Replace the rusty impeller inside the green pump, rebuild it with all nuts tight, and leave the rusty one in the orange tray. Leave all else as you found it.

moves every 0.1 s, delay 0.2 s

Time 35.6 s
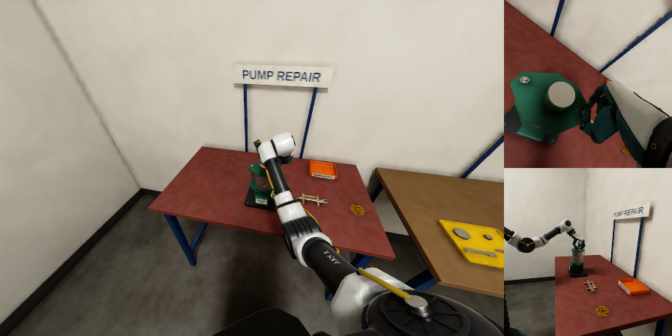C538 R531625402500600500528500596001t519536607i519559609m506545563r490542556l478542551e533610306

R503485498
R509476496
R524485492
R539508488
R548526486
R549532486
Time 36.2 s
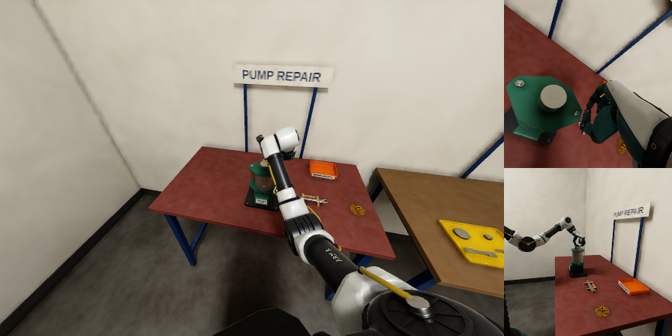C538 R537620401500600500528500596001t519536607i519559608m506545562r490543556l478542551e541610306

R547536486
R547536486
R546536486
R547536486
R546536487
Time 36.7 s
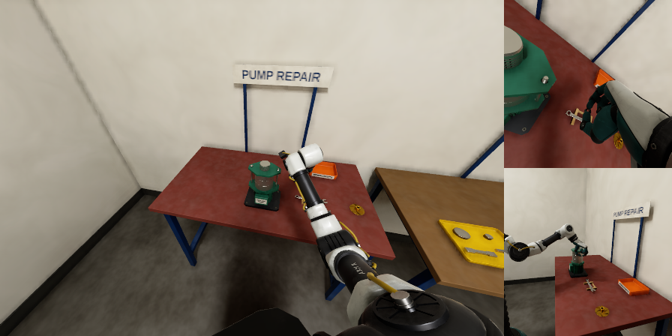C538 R560637395500600500528500596001t519536607i519559608m506545562r490543556l478542551e564616294

R547536487
R547536487
R547536486
R547537486
R545536487
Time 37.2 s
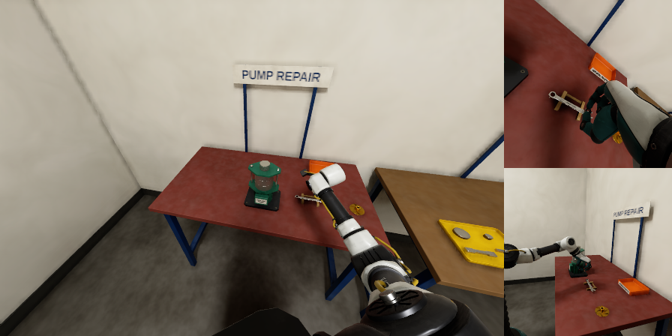C538 R583656389499600500528501596001t519536607i519559608m506545562r490543556l478542551e581613284

R541535488
R535534490
R522533493
R509530497
R501524498
